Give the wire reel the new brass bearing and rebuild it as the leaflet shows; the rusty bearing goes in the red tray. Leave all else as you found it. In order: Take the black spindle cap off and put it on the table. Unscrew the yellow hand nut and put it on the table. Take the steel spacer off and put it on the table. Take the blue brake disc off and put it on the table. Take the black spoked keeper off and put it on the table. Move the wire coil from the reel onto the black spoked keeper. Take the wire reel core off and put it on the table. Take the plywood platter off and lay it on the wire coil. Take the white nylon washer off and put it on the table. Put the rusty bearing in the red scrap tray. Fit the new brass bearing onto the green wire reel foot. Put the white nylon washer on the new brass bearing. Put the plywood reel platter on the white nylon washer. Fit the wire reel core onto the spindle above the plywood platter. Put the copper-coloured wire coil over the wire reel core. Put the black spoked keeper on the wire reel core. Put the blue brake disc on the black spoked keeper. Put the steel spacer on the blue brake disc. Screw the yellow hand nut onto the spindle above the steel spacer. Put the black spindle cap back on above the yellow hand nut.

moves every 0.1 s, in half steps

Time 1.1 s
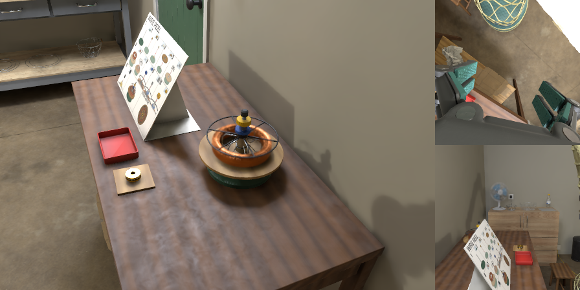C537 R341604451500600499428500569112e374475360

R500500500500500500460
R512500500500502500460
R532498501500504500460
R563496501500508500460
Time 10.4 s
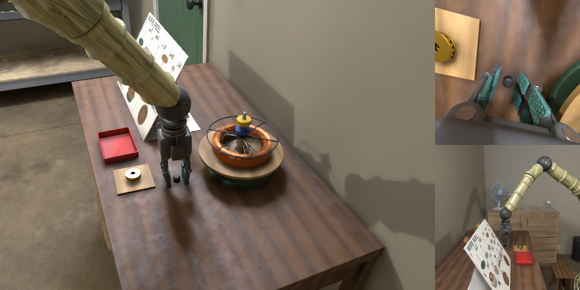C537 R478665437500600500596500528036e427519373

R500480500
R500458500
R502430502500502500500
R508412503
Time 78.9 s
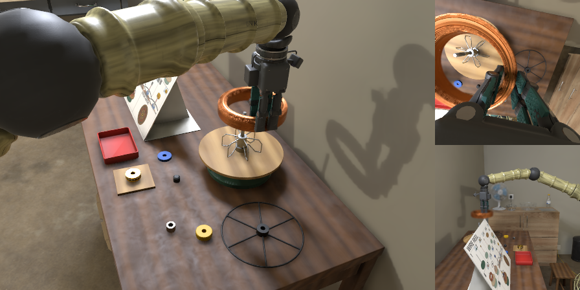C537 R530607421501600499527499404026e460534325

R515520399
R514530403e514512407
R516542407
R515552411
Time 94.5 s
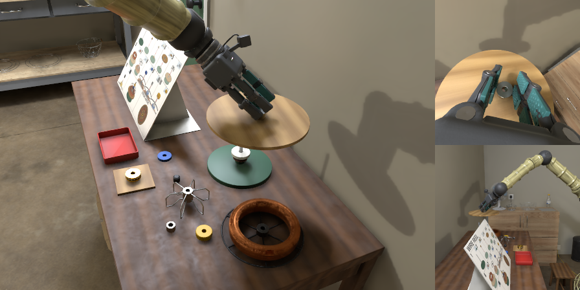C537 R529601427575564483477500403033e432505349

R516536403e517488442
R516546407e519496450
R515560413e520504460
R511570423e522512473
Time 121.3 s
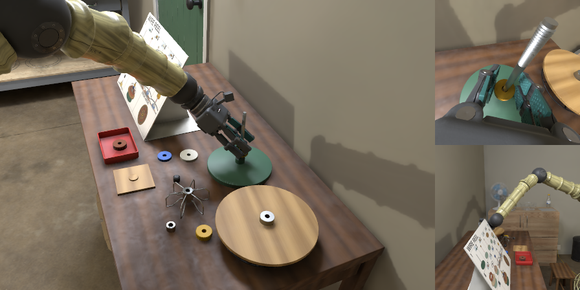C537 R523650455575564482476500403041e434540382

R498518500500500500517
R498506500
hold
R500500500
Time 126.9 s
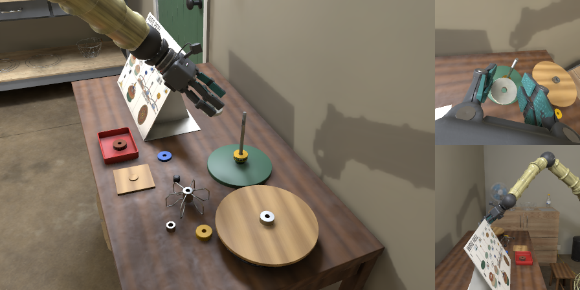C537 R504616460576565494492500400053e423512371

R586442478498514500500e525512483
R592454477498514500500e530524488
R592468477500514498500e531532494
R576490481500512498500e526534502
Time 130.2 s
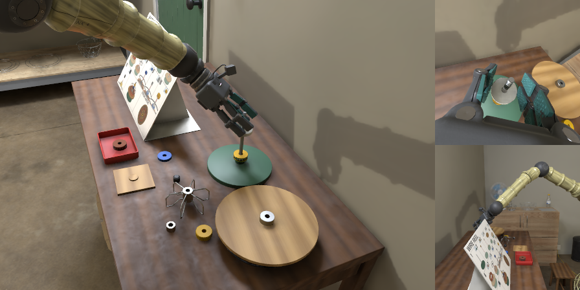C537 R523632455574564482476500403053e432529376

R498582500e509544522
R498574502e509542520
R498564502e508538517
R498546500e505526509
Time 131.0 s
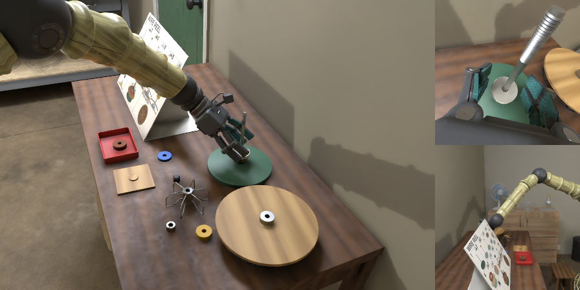C537 R523650455574564482476500403070e434540382

R500498500
hold
hold
hold
R500480500
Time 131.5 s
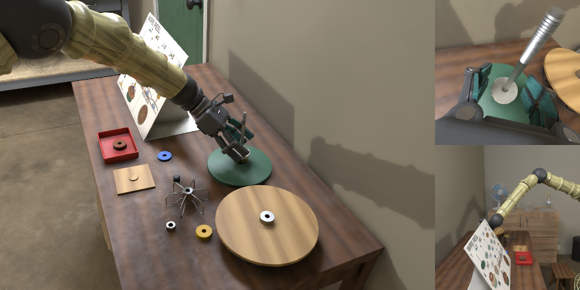C537 R523650455574565482476500403070e434540382

R500456500
R498432500
R498420500e493454477
R500412500e494452473
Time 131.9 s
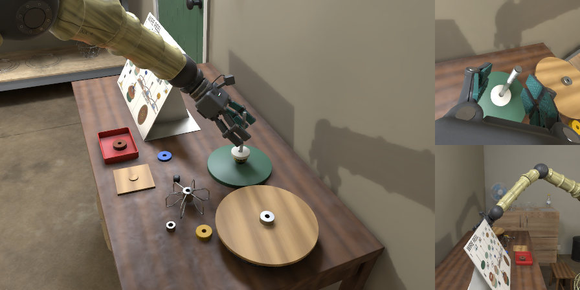C537 R523634455574564482476500403070e432532378

R500412498e492454475
R501410492e490452470
R503408480500500500482e491446462
R509418455e497442449
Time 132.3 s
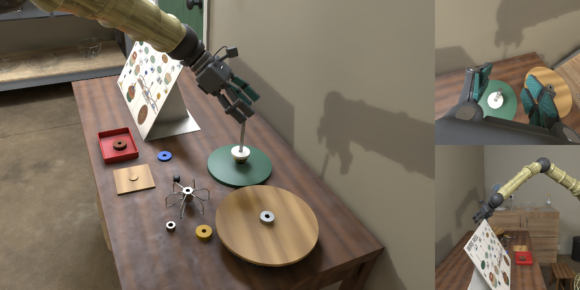C537 R523614452574564482477500403062e430521371

R514434429e501440436
R519458412e506446430
R518478404e509454428
R519496402e510464431
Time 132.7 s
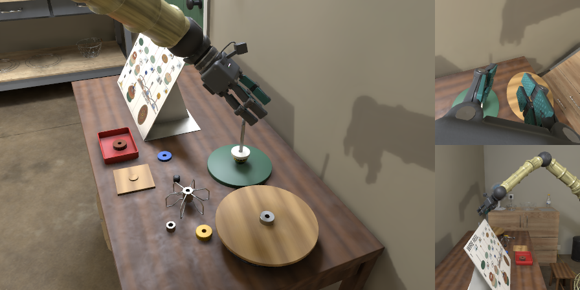C537 R528607432575564482477500403052e431509356

R519510400e512472433
R519524402e515482442
R518536406e516490448
R517548412e518500458
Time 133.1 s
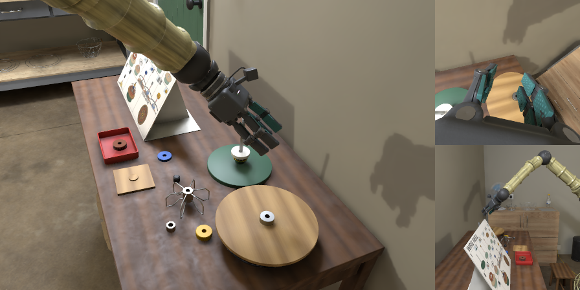C537 R532613411574564483477500403052e434504342

R516562419e521510467
R512574431e525518481
R510582443e527528492
R508586461e527538506
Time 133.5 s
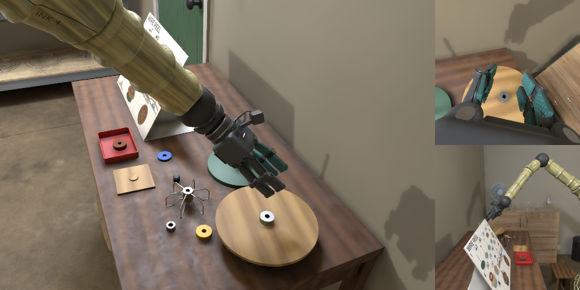C537 R535630396574565482477500403052e440508338

R504586474e526542516
R500564488e520534517
R499540496e512524512
R498516500
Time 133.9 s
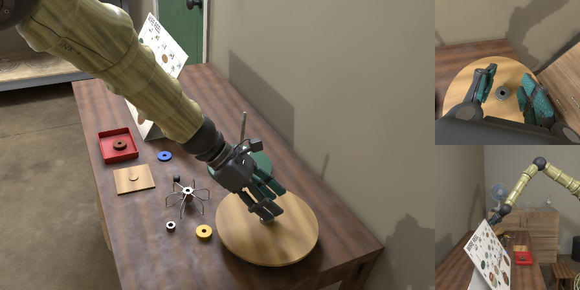C537 R535643394574565482476500403052e444515341

hold
hold
hold
hold
R498514500
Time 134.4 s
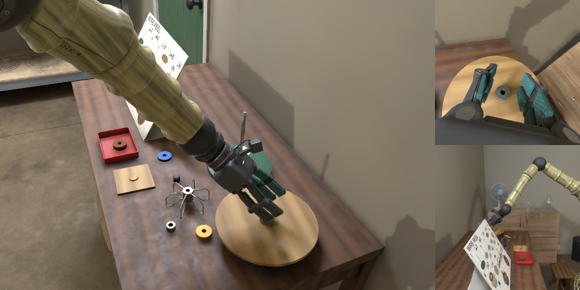C537 R535643394574565482476500403052e444515341

R498528500
R498530502
R500522502
R498510500
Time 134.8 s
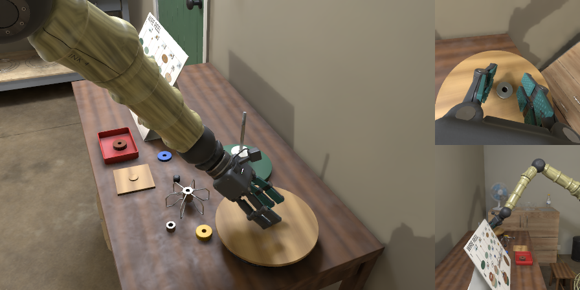C537 R535649394574565482476500403052e445519343

hold
hold
R500500502500500500468
hold
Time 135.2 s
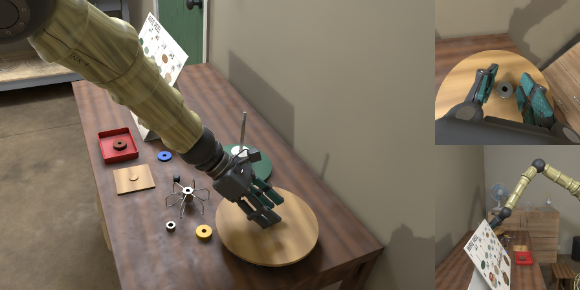C537 R535649394574565482476500403038e446519344

hold
R498498500
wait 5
R498496500
hold
hold
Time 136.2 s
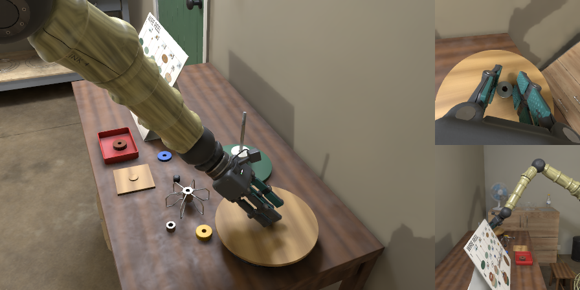C537 R535649394574565482476500403033e445519344

R498478502e498490490
R497454504e490476482
R497426510e481460479
R495404519e473452480
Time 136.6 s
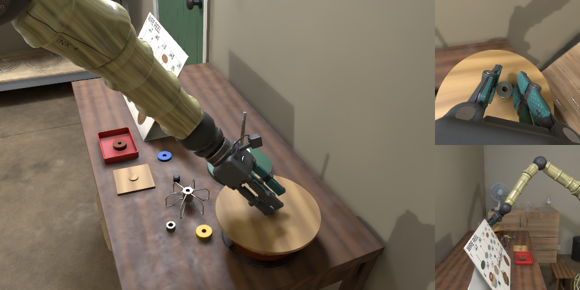C537 R535638396574565482477500403033e443514340

R491398533e469454489
R489406547e472462500
R487416561e474472512
R486422571e474482523
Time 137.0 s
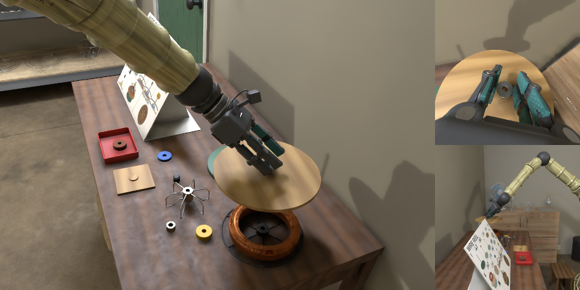C537 R532618407574565482476500403033e437505340

R484432579e477490531
R484440584e480498540
R481448588e481504546
R480458592e484512552
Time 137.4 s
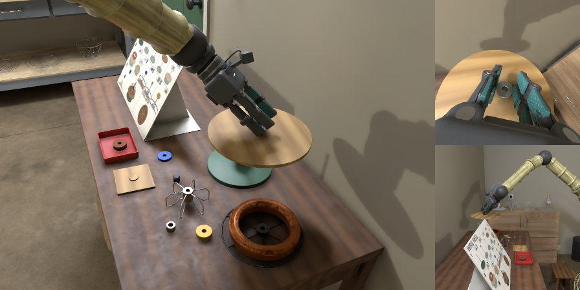C537 R529606425574565482476500403033e432505348

R482464596e485518558
R479472598e485524562
R479486600e486532567
R480498594e488538567
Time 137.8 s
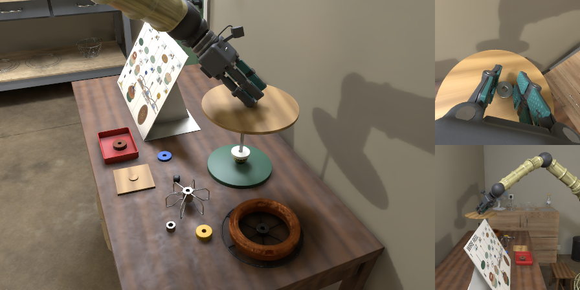C537 R524601447574565481476500403033e429510361

R486514571
R490524541
R496520516
R498512502
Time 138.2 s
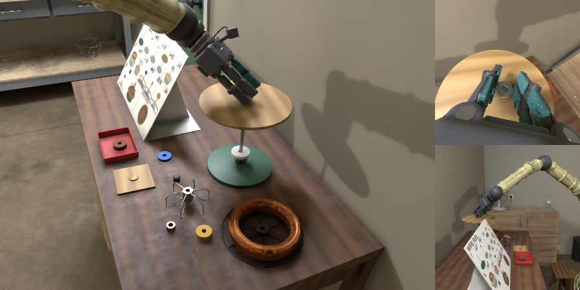C537 R523606455574564482476500403033e428517370

R498508500
R498506500
hold
R498500500
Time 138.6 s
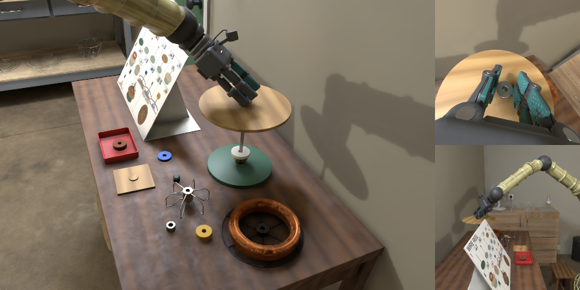C537 R523608455574565482476500403033e428517371

R498498500
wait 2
R500508500
R500520500
R500524500
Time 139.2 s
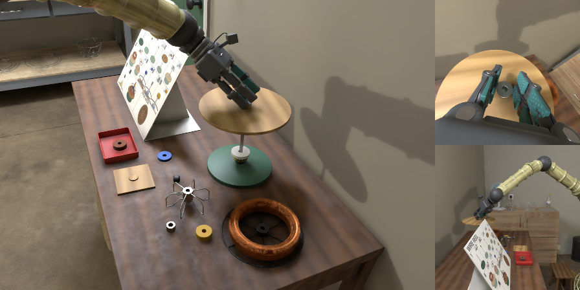C537 R523610455574565482476500403033e428519372

R500518500
R498512500
R498508500e506508499
hold
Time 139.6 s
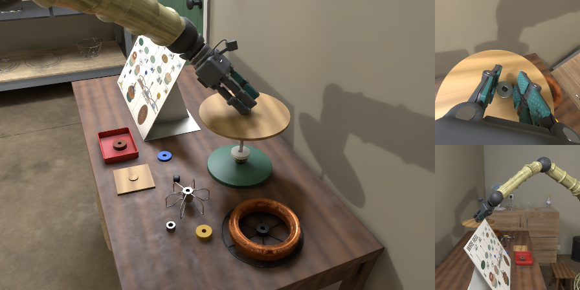C537 R523614455574564482476500403033e429520372

hold
R498498500
hold
hold
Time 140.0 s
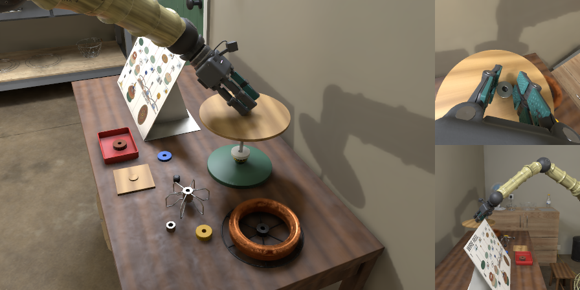C537 R523614455574564482476500403033e429521372

hold
R498514500
R498534500
R498556500
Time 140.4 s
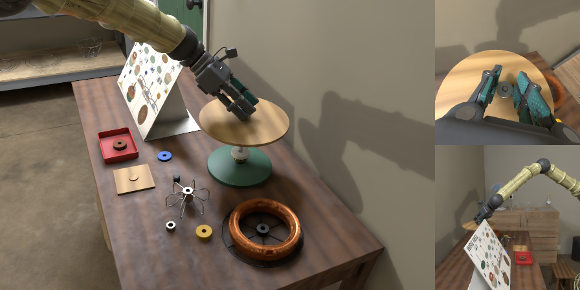C537 R523620455574565482476500403033e430522373

R500570500e510534518
R498578500e513542520
R498576500e511542520
R498568500e507538519
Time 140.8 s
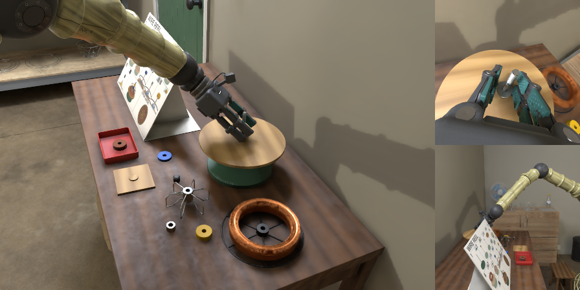C537 R523637455574564482476500403033e432531378

R498556502e506534517
R498538502e504524511
R498520500500500500518
R498506500
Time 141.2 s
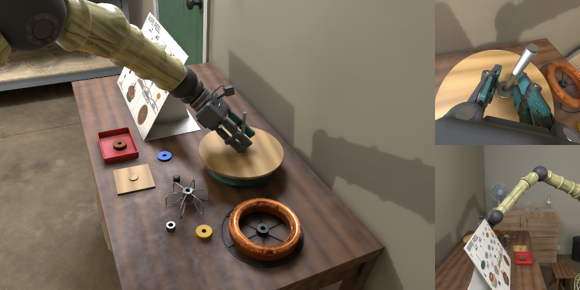C537 R523644455574564482476500403042e433537380

hold
hold
hold
hold
R500480500
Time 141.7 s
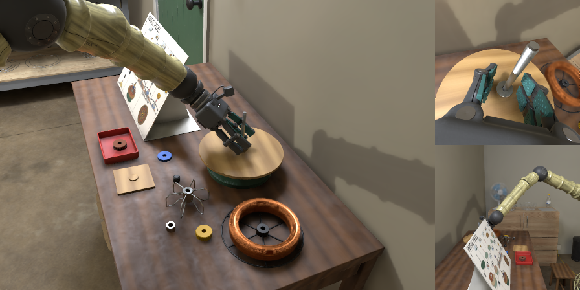C537 R523645455574564482476500403052e433537381

R500460500
R498436500
R498422500e493458477
R500416500e494456473
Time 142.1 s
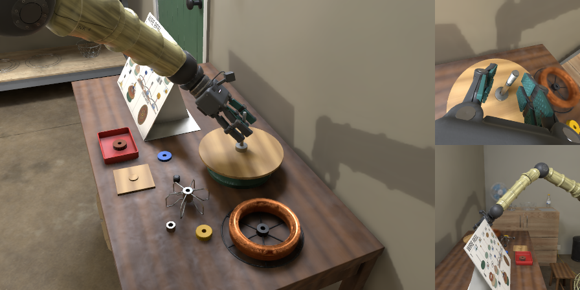C537 R523632455574564482476500403052e431529377

R499418496e494456473
R488416486503500508500e498446457
R476418474504500517497e503440438
R463440460506500525500e513446423
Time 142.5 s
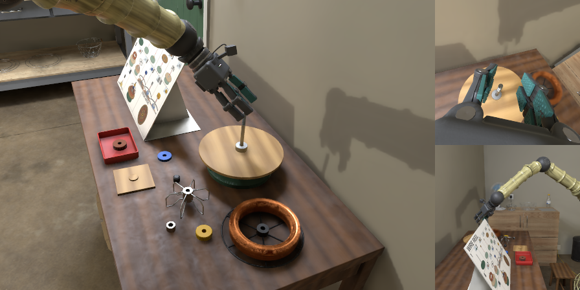C537 R520614452570569483477500403049e431518368

R457468449507500531500e525456413
R453492447507500533500e532470410
R451508448509502536500
R449520448509502536500
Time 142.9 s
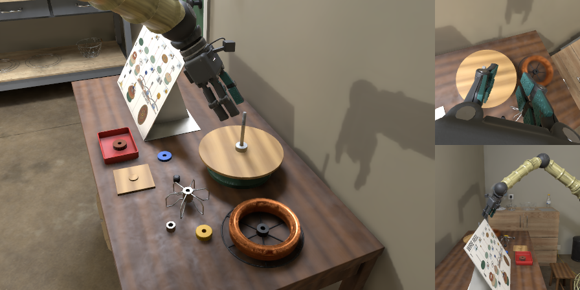C537 R510610441552585488476500403049e437510349

R449528448509500536500
R449538446509500536500
R451546446507500535500e546526418
R451558446507500535500
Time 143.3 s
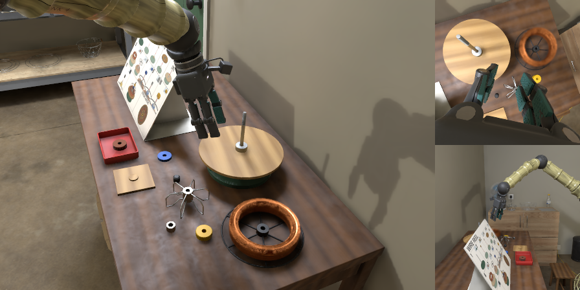C537 R499618429529596493477500403049e445512331

R453570449509500536500
R456580455507500531500
R463586462506500527500
R472590472503500521500e536556473
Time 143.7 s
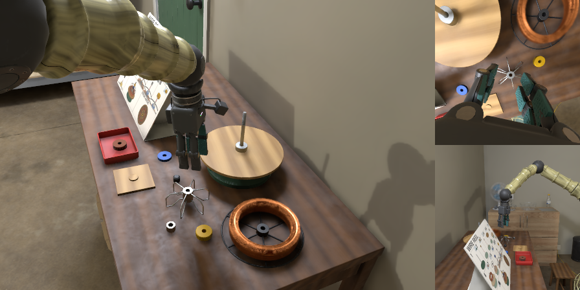C537 R490634419506600499477500403049e454521319

R483584481502500512500e530552488
R489564490501502506500e518536501
R494540497e509520505
R498516500e504508503
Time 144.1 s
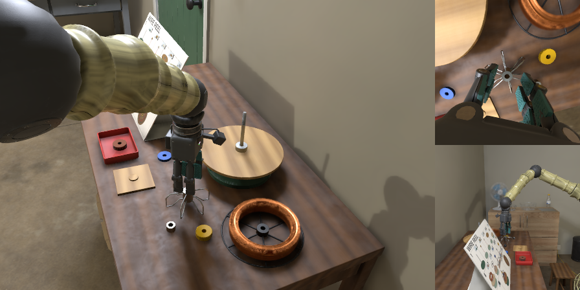C537 R487649417500600500476500403049e458529318

Re502502500
hold
hold
hold
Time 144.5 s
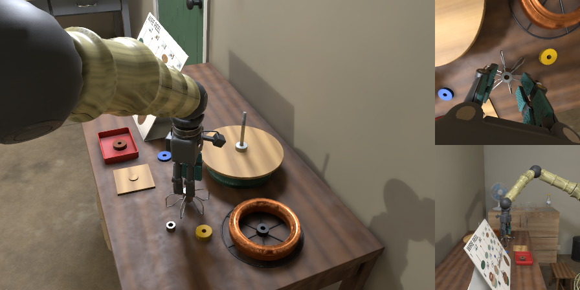C537 R487649417500600500476500403049e459529318

R498516502
R498534502
R500536502
R500526500
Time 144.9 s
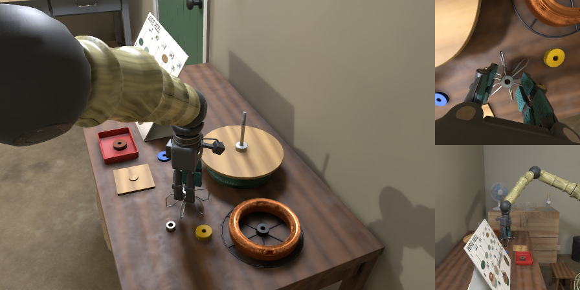C537 R487656417500600500476500403049e460532320

R498512498
R498502500
hold
R500498502500498500469
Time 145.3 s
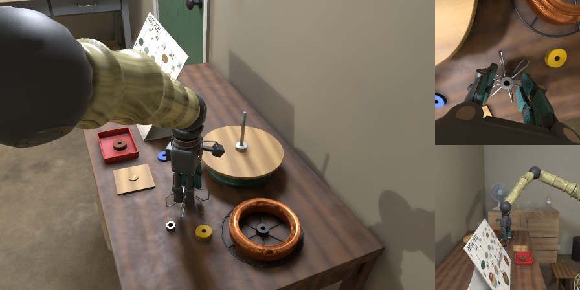C537 R487657417500600500476500403049e460532321

hold
hold
hold
hold
hold
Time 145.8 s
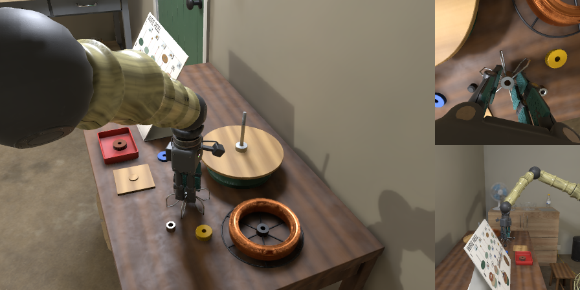C537 R487657417500600500477500403031e460533321

R500482500
R500460500
R501430504
R505410509500498500500e487470480
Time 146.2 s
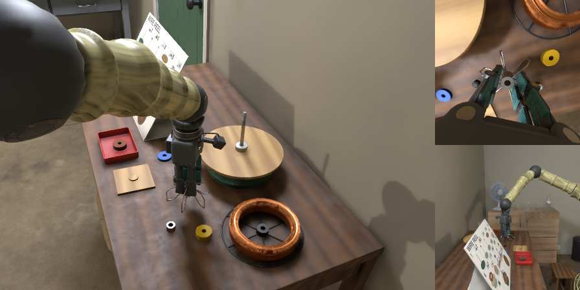C537 R488649417500600500477500403031e458529318

R512400516500494500500e488474484
R517404521500490502500
R524408530500488502500
R529414539500486500500
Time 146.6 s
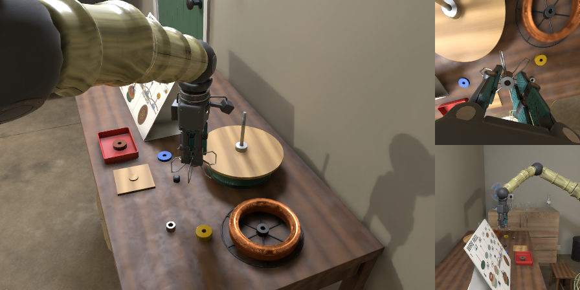C537 R492628422499600500484500401031e456524317

R534418545500484498500
R539424550500482498500
R544432555500478500500e497512550
R548442560500476500500e499522561
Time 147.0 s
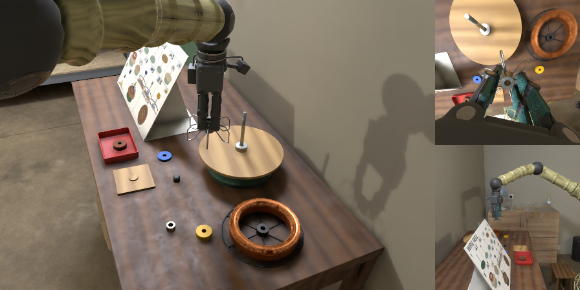C537 R500610433499600500498500400031e454524326

R553452564500476498500e497528572
R555460569500474498500
R554474571500472498500
R553490566500474498500
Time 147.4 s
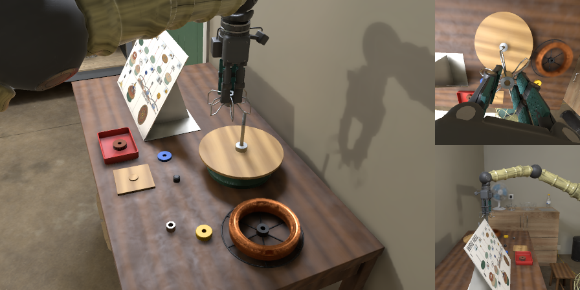C537 R513602448499600500518500402031e453532345

R539512548501482496500
R521526525501490496500
R507522507
R502514500
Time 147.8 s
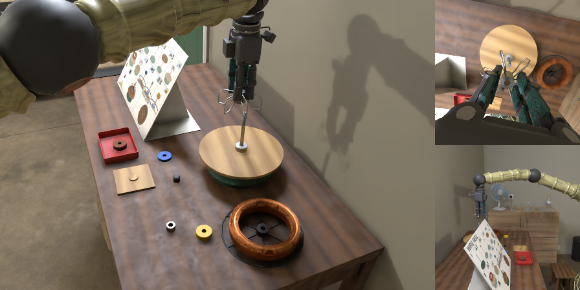C537 R518606454500600500527500404031e451539355

R500510500
R498508502
hold
R498498500
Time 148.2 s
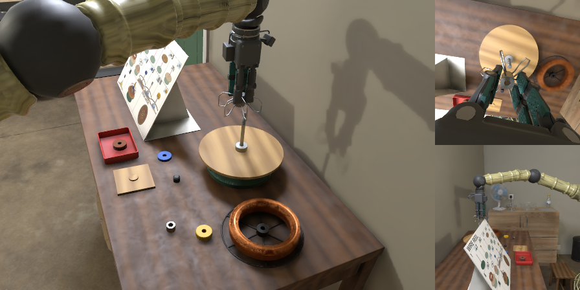C537 R518608455500600500527500404031e452540355

hold
hold
hold
R512510502
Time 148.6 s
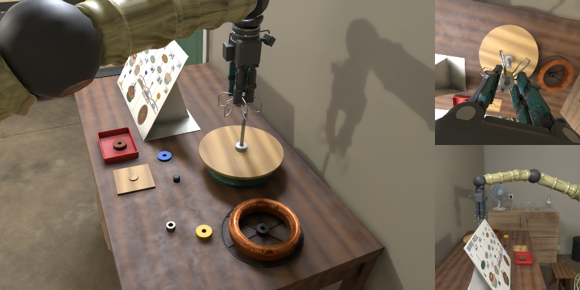C537 R519608455500600500527500404031e452540355

R522522503
R519530505
R510528503
R502520500
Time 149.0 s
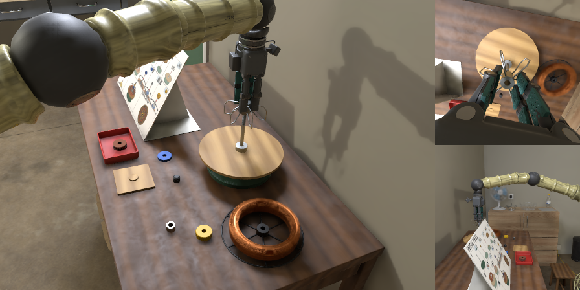C537 R522614455500600500527500404031e452545358

R498510500
R498506500
hold
hold
hold
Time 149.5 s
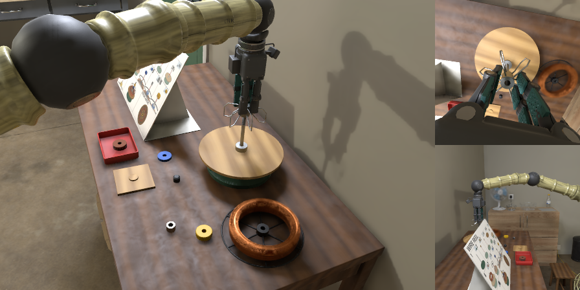C537 R522616455500600500527500404031e453546358

R498518500
R498542500e511522496
R500566500
R500578500
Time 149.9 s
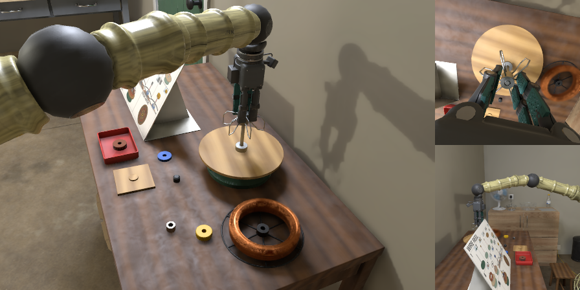C537 R522624455500600500527500404031e454550358

R498578500
R498570500
R498546500
R498526500500500500517
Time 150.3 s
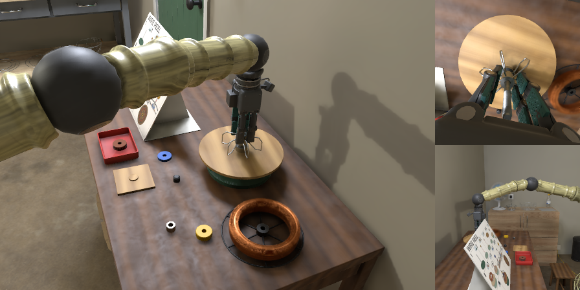C537 R522640455500600500527500404031e456556358

R500506500
hold
hold
R498500500
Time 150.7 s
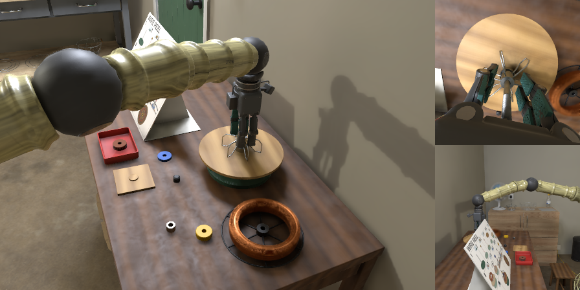C537 R522641455500600500527500404048e456557359

R498500500
hold
hold
R500480500
R500460500
